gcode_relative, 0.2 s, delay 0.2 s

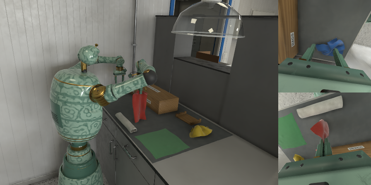R 424 -204 1136, -1 -3 -100, 23 97 -3, 2. L 553 236 1082, 1 1 -100, -98 22 -1, 60. Base. Camera -532 -1219 1644, 64 69 -34, 74 -67 5

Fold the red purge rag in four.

T1 G91 G1 X2.8 Y15.7 Z-11.8 A-1.1 B0.4 C0.0 S0.0
